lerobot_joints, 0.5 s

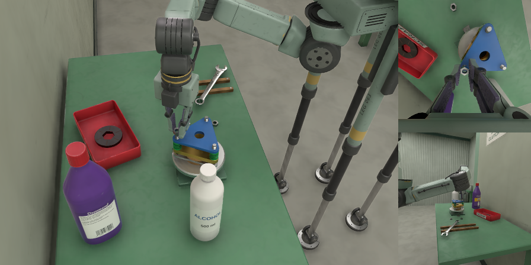R joints 33 106 -72 97 -71 105 -163, 685 148 156, 0 0 -100, -79 61 0, 17. Torso joints 512. Base. Camera 847 765 816, -22 -64 -73, -95 31 2
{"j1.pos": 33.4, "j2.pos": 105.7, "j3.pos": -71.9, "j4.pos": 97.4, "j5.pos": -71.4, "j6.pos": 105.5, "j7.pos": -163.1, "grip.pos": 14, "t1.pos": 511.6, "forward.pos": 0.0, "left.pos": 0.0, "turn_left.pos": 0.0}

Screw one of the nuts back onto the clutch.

{"j1.pos": 33.5, "j2.pos": 105.1, "j3.pos": -72.3, "j4.pos": 98.0, "j5.pos": -71.9, "j6.pos": 104.9, "j7.pos": -162.9, "grip.pos": 10, "t1.pos": 511.6, "forward.pos": 0.0, "left.pos": 0.0, "turn_left.pos": 0.0}
